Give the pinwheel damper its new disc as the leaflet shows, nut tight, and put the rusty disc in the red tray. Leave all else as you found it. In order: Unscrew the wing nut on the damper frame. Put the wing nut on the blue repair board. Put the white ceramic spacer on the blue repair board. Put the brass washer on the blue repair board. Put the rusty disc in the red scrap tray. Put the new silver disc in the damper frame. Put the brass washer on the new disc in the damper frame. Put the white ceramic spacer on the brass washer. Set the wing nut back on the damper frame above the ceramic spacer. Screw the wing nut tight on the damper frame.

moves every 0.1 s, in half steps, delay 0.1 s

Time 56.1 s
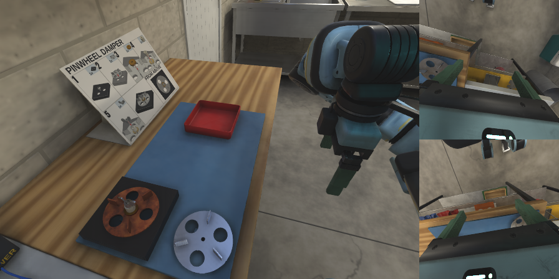C542 R559584319500600500471500404110e572565386 L514589244500600500471500404110e514569175

hold
B505503506
B516509521
B528517539
B537522550
B538523550
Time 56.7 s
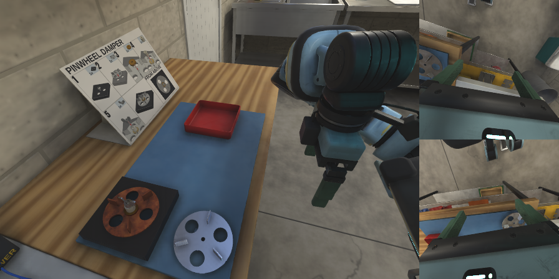C542 R546584311500600500478500402110e558565381 L507589233500600500478500402110e512569166

B530518540
B515509521
hold
hold
hold
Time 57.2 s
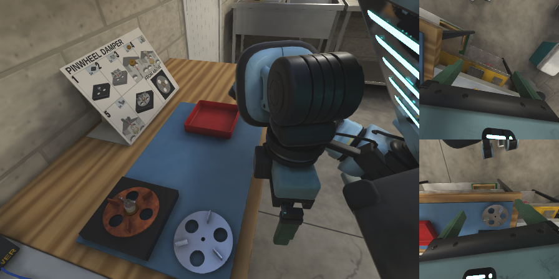C542 R530584300500600500488500401110e530565367 L498589218500600500488500401110e510569149

hold
hold
hold
hold
hold
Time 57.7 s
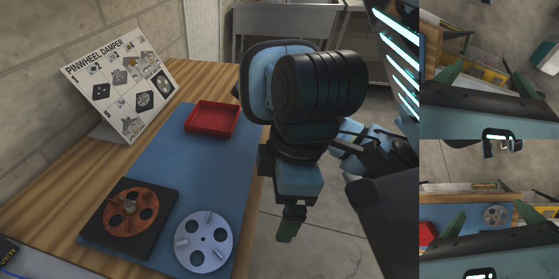C542 R530584300500600500488500401110e531565368 L498589218500600500488500401110e510569150

R469504507500522500460e516488515
R438508515500548500460e529472522
R423508521500568500460e540456526
R419508522500580500460e532460516
R423506521500586502467e513480503
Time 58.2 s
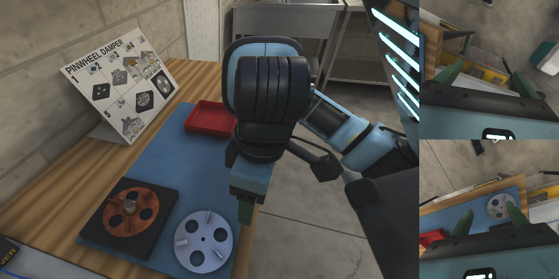C542 R517586303501600501452501412066e536560371 L498590218500600500488500401110e510569150

R426508518498588502500e504492501
R432508517498588502500
R436506518500588502500
R438506515500586500500
R438508515500586500500
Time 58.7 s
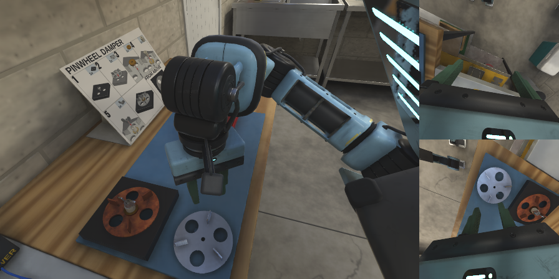C542 R499588308500600500403500475040e537557371 L498589218500600500488500401110e510569150

R438508515500586500500e493490485
R440508515500586502500e495486485
R440506515500586502500
R438508515500586500500
R434510516500586500500
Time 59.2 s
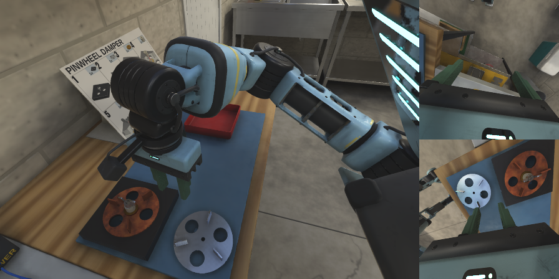C542 R482590313500600500415500552040e534555367 L498589218500600500488500401110e510569150

R432512517500586502500
R426516518500586502500
R423520521500584500500
R421528521500572500500
R424534518500556500500e469510451
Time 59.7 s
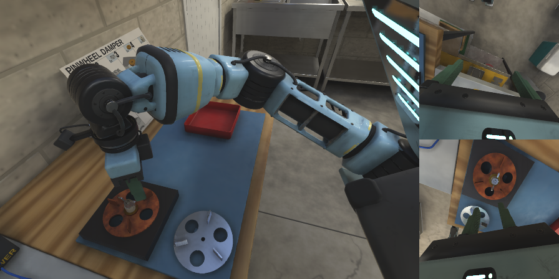C542 R463594318501600499477501597040e528556358 L498589218500600500488500401110e510569150

R445538512500532502500
R471538506
R489526504
hold
hold
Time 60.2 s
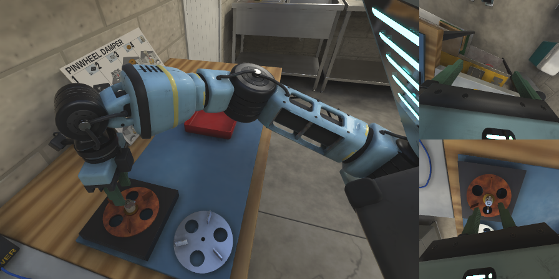C542 R453602321500600500497500600040e522559351 L498590218500600500488500401110e510569150

hold
hold
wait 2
R500516498
R500534498502500498500
R500542500
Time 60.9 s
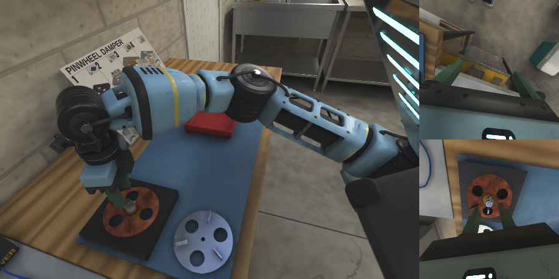C542 R453604320500600500497500600040e522560352 L498589218500600500488500401110e510569150

R500536500
R500526500
R500514500
R500506500
R500502500500502500460
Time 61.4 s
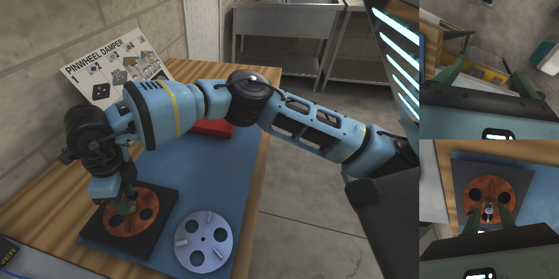C542 R453611320501600500497500600040e522563353 L498589218500600500488500401110e510569150

hold
hold
hold
hold
hold
R500500500500492500500
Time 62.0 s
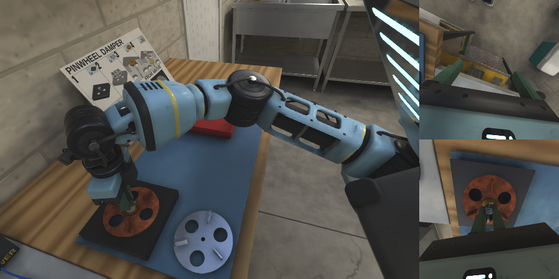C542 R453611320501600500498500600015e522563353 L498589218500600500488500401110e510569150

R500500500500452500500
R500500500500410502500
R500500500500392502500
R500500502500388500500
R500500502500386500500
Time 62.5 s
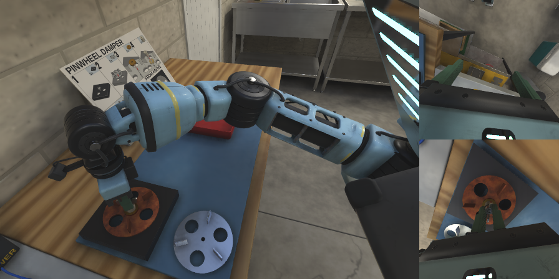C542 R453611320500600501446499584015e522565353 L498589218500600500488500401110e510569150

R498500502500386500500
R498500502500388500500e500502500
R498500502500396500500
R498500502500434500500
R498500502500476500500
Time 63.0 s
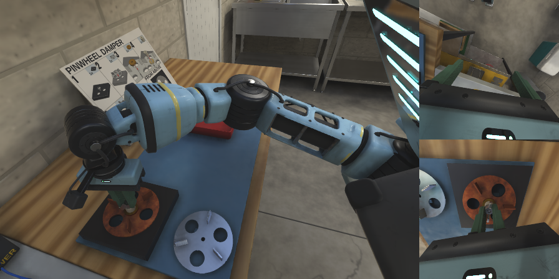C542 R453611320500600501400500498015e521566354 L498590218500600500488500401110e510569150

hold
hold
R497500503500500500535
hold
hold
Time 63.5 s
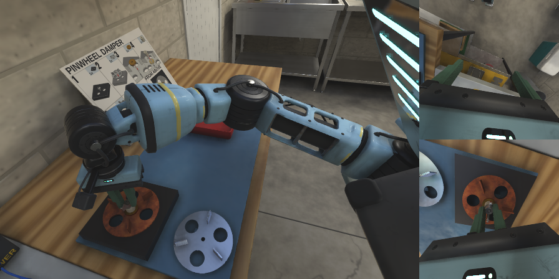C542 R453611320500600501401500486025e521567354 L498589218500600500488500401110e510569150

hold
hold
hold
R500498500
R500490500
R503484497
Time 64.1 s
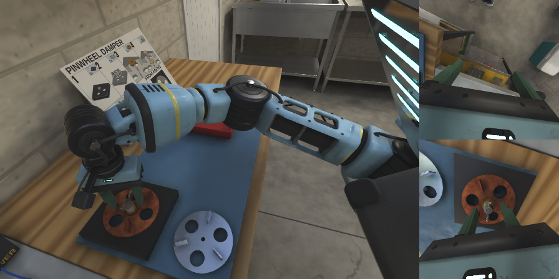C542 R453611320500600501401500486050e521567353 L498590218500600500488500401110e510569150

R516488488500504500500
R528496478500508500500
R531498475500510500500
R530498479500510500500
R532500487500510500500
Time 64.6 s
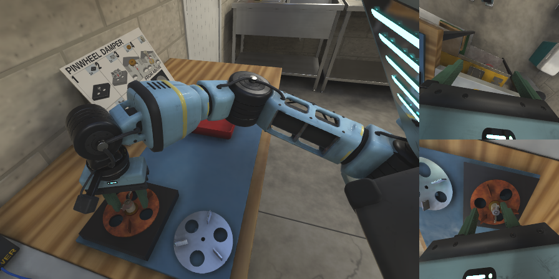C542 R457609317500600501400500491050e523565356 L498589218500600500488500401110e510569150

R535500499500510500500
R531500512500510500500
R523498524500510498500
R511500530500510498500
R501500533500510500500
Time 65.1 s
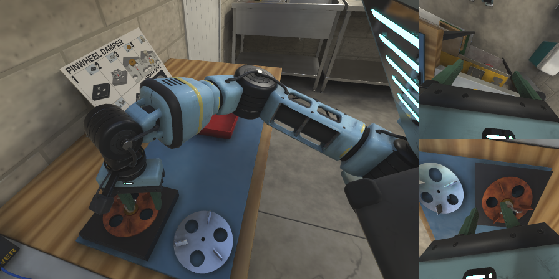C542 R465609317499600501400499500050e526565362 L498589218500600500488500401110e510569150

R493502532500510500500
R486500530500510500500
R476502523500512500500
R470500515500510500500e490496484
R465500501500510500500e484494473
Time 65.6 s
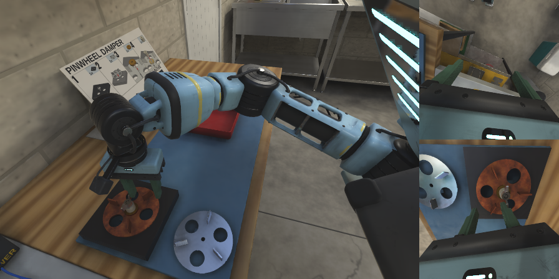C542 R463609325500600500400500510049e528565364 L498589218500600500488500401110e510569150

R465500489500510500500
R472502475502510500500
R483502467502510500500
R492500463500510502500
R500500463498508502500
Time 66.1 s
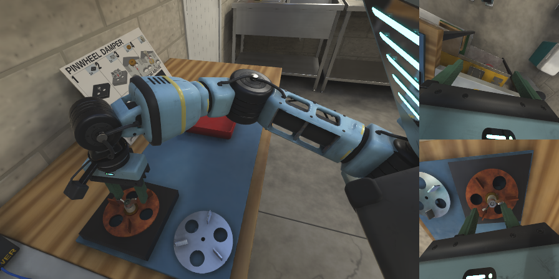C542 R455609321501600501402500519050e523564356 L498590218500600500488500401110e510569150

R511498465500508500500
R518498470500510500500
R526498476500510500500
R532500487500510500500
R533500501500508500500
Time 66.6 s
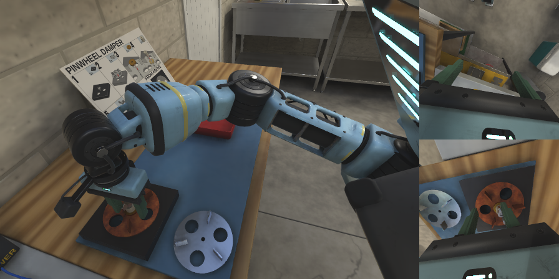C542 R458609313500600501404499528050e522564354 L498590218500600500488500401110e510569150

R530500514500510498500
R522500524498510498500
R512500528500510500500
R503500532500510500500
R495500534500510500500
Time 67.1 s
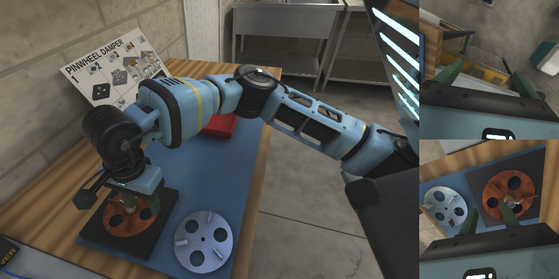C542 R465609316500600500407499536050e526564361 L498590218500600500488500401110e510569150

R486500532500510500500
R477500525500510500500
R468500513502510500500
R464500502502512500500
R466500487500510500500
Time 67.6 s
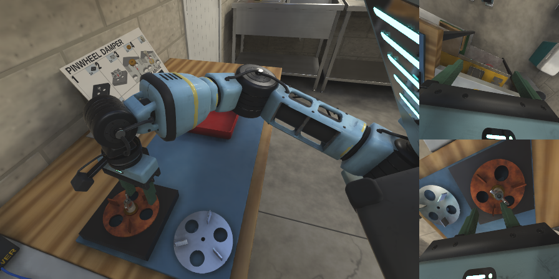C542 R460608323500600500410500544049e526564361 L498589218500600500488500401110e510569150

R474500475500510500500
R481500469500510500500
R488500466500510502500
R496500464500508502500
R504500462500508500500e496490482
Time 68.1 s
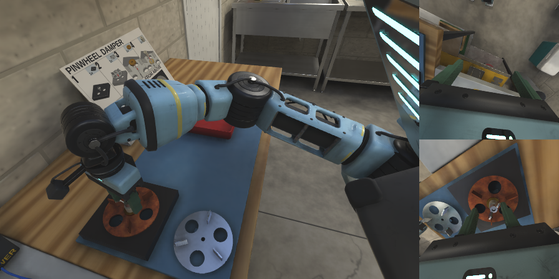C542 R454609317500600501415500553050e521564352 L498590218500600500488500401110e510569150

R516500468500510500500
R526498476498510500500
R532498489498508500500
R533498503500508500500
R528500514500510500500
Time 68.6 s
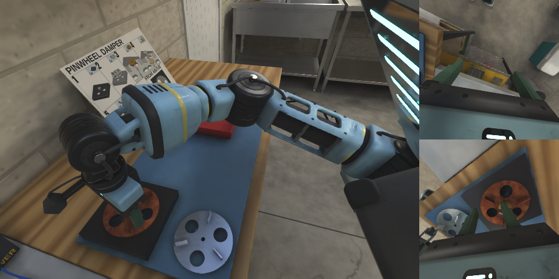C542 R459609310500600501420499560050e522562353 L498590218500600500488500401110e510569150

R521500522500510498500
R514500528500510498500
R507500533500510498500
R497500533500510500500
R486500532500512500500
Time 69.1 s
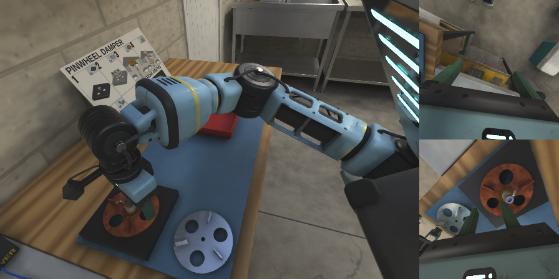C542 R463608316500600500425500567050e526562360 L498590218500600500488500401110e510569150

R476500524500510500500
R466502515502510500500
R463502500502510500500
R466500487500510500500
R473500477500510500500
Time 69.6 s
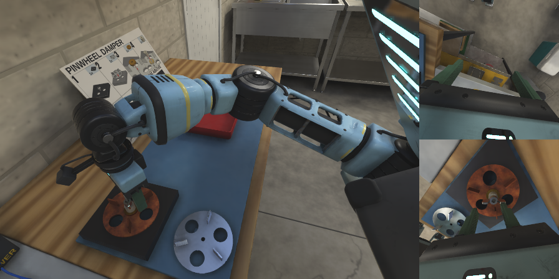C542 R457608320501600501432500574050e524563357 L498589218500600500488500401110e510569150

R478500472500510502500
R485500467500510502500
R492500465500508500500
R505500464500508500500
R516500468500510500500
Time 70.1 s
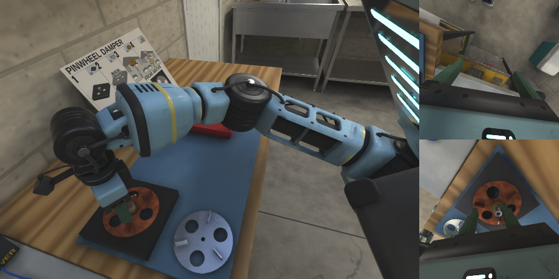C542 R452608313500600501439500580050e520563348 L498589218500600500488500401110e510569150

R526498478498510500500
R533498491498510500500
R531498503500510500500
R528500514500510500500
R521500522500510500500
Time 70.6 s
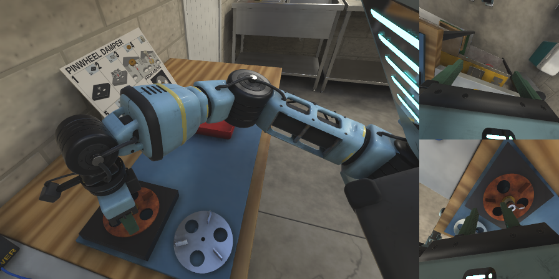C542 R458608309500600501447499585050e522562352 L498589218500600500488500401110e510569150

R516500527500510498500e518492527
R509500531500510498500
R499500533500510498500
R484500532502510500500
R473500528502510500500
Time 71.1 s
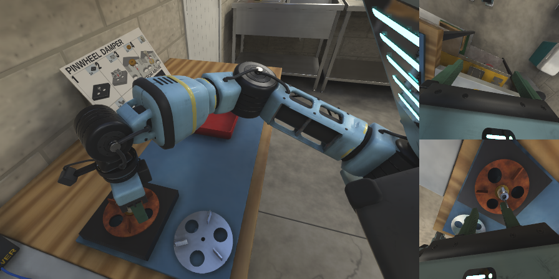C542 R461608315500600500454500589049e525561358 L498589218500600500488500401110e510569150

R468500515
R465500501500502500500
R467500489
R471500482
R478500474
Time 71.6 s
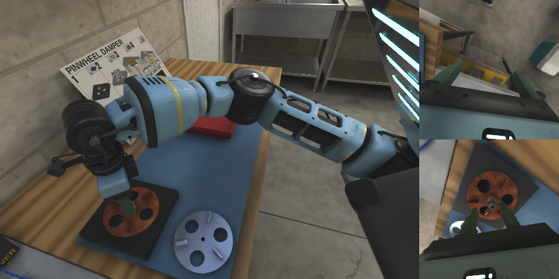C542 R454608318501600500459500591050e522562352 L498589218500600500488500401110e510569150

R484500473
R492500481
hold
hold
hold
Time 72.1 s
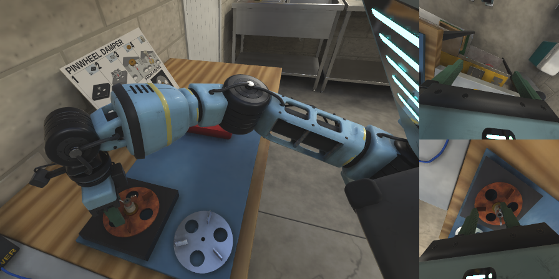C542 R450608313500600500459500591050e519563346 L498589218500600500488500401110e510569150

R506500517500506500500
R511500532500514500500
R512502536500518500500
R510504527500516500500
R505510515
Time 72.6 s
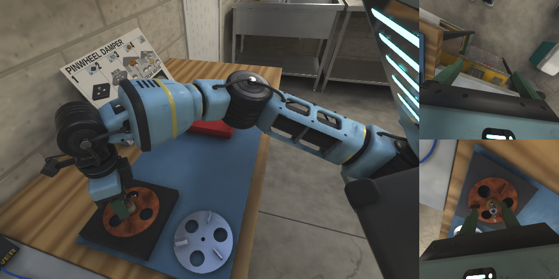C542 R452608318500600500466500594050e521563351 L498589218500600500488500401110e510569150

R501514506
R500510500
hold
R500500498500500500460
R500500500500500500460
